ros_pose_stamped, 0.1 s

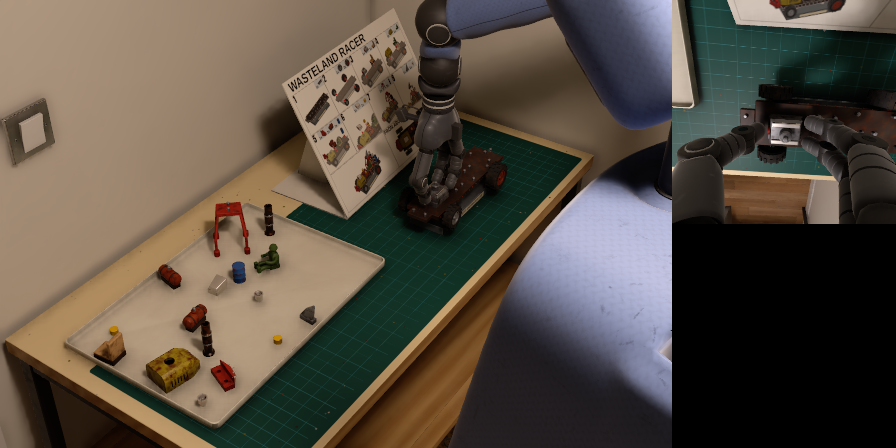R 809 -464 90, -1 -1 -100, 29 -96 1, 49, tips 0 -36 176, 15 36 178, -15 36 178. Base. Camera -299 648 1151, 63 -50 -59, -62 -78 -1
pose: {position: {x: 0.8089, y: -0.4642, z: 0.0904}, orientation: {x: 0.989, y: 0.149, z: -0.004, w: 0.006}}
gripper: {position: 0.0493}
thumb: {thumb_x: 0.0000, thumb_y: -0.0360, thumb_z: 0.1764}
index: {index_x: 0.0152, index_y: 0.0360, index_z: 0.1778}
middle: {middle_x: -0.0152, middle_y: 0.0356, middle_z: 0.1782}
base: {forward: 0.0000, left: 0.0000, turn_left: 0.000}

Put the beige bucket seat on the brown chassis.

pose: {position: {x: 0.8089, y: -0.4632, z: 0.1047}, orientation: {x: 0.989, y: 0.149, z: -0.004, w: 0.006}}
gripper: {position: 0.0528}
thumb: {thumb_x: 0.0000, thumb_y: -0.0383, thumb_z: 0.1764}
index: {index_x: 0.0152, index_y: 0.0369, index_z: 0.1778}
middle: {middle_x: -0.0152, middle_y: 0.0364, middle_z: 0.1782}
